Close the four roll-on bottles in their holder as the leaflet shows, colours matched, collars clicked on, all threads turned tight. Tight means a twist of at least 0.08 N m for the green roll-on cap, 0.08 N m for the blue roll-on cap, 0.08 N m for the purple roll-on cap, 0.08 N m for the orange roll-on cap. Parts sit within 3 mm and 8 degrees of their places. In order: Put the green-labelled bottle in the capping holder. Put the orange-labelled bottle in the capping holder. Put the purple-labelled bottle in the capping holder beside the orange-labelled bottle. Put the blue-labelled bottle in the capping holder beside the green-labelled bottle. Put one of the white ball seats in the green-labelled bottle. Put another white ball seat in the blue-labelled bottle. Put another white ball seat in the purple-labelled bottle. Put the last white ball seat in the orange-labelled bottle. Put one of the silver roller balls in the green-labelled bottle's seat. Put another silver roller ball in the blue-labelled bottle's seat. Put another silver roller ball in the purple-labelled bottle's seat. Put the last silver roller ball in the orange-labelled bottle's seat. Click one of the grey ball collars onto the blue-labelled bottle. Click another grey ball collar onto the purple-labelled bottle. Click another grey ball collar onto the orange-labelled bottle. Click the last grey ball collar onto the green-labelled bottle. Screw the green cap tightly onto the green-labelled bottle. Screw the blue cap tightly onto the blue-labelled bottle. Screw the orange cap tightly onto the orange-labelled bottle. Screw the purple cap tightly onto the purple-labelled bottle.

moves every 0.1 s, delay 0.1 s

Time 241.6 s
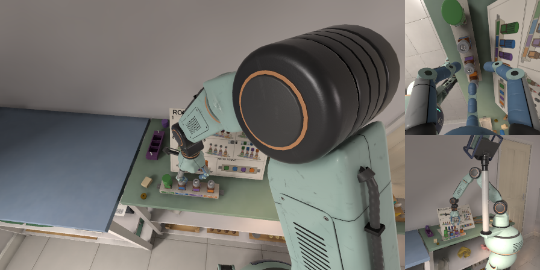C552 R494657328499600500572501570050t500467647i528517647m471516647e525528283

R552500501500482500500
R551500501500482500500
R552500501500481499500
R552500501500482499500
R553500502500482499500
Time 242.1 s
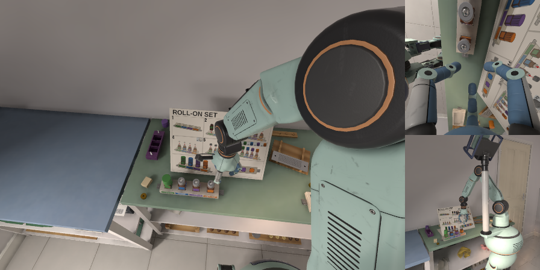C552 R523657329499600500543500590050t500467647i529517647m471516647e539523283

R551500502500482500500
R552500502500481500500
R553500501500481499500
R552500501500482499500
R552500502500482499500
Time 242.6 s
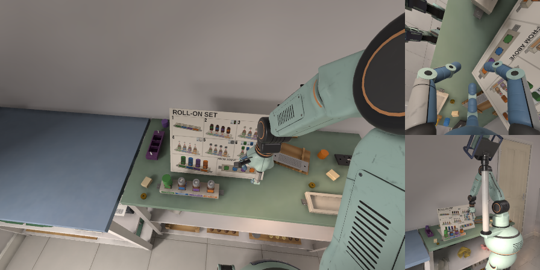C552 R552657330499600500509500600050t500467647i529517647m471516647e553521282

R553500502500481499500
R552500502500481499500
R552500502500482499500
R552500503500482500500
R551501502500481500500
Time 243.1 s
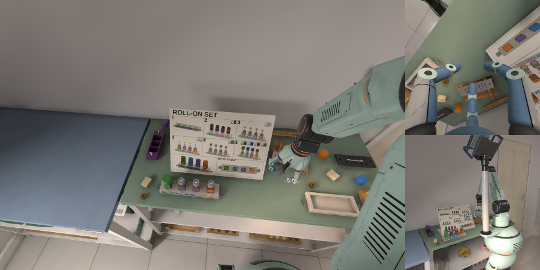C552 R581657331499600500475500597050t500467647i529517647m471516647e566523283

R553501502500481499500
R553501502500482499500
R552502502500482499500
R552504502500481499500
R552505503501482499500
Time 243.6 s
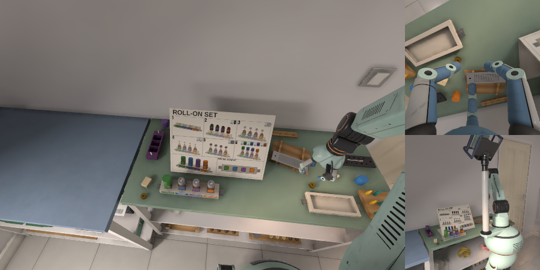C552 R610658332499600500443500582050t500467647i529517647m471516647e580527284

R553507503501482499500
R552508502500481499500
R551509502500481500500
R551509502500482500500
R552509502500482499500
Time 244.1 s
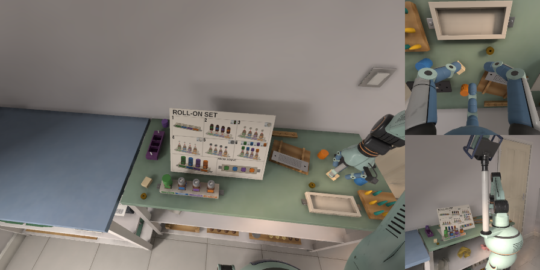C552 R639662333499600500418499557050t500467647i529517647m471516647e596537287

R553510502501481499500
R551510502501482499500
R550511502501482499500
R546513502501483499500
R534517501500488499500
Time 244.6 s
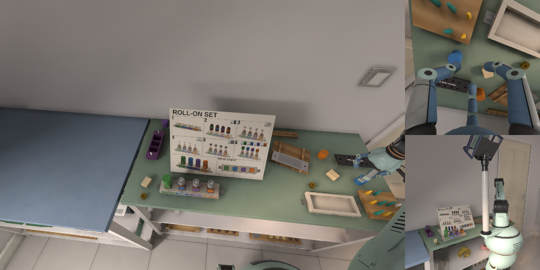C552 R665667334499600500404499528050t500467647i529517647m471516647e612553288

R520518501500495499500
R508511502
hold
hold
hold
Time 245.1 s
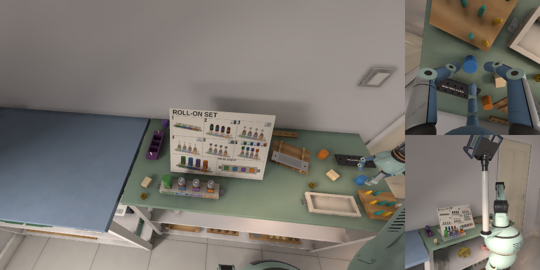C552 R675673334500600500402500518050t500467647i529517647m471516647e619563289

R502509501
R504517503
R504520502
R502516501
R500510500
